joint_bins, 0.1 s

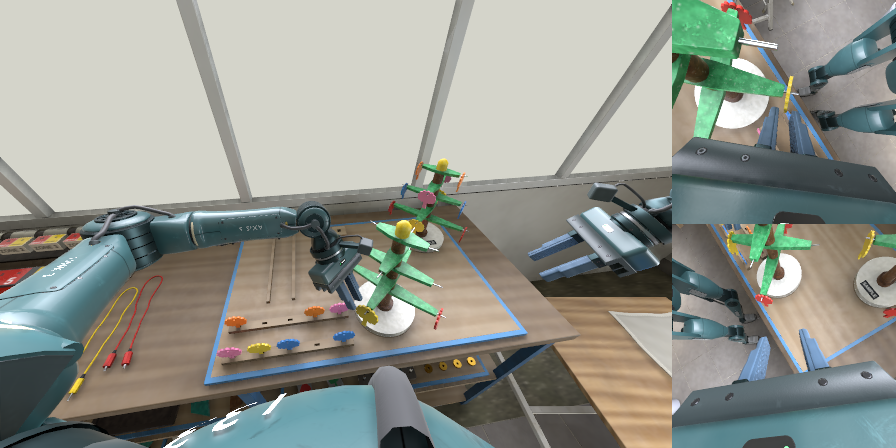R joints 75 67 -71 85 -63 84 -73, 479 -321 274, 0 57 -82, 100 -1 0, 42. L joints 70 37 -84 103 -83 69 -53, 390 37 169, -21 -45 -87, -91 41 0, 16. Torso joints 479. Base. Camera 113 18 617, 75 16 -64, 21 -98 0

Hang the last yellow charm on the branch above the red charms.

124 130 127 144 127 120 134 98 131 135 127 129 132 127 127 38 128 128 128 128
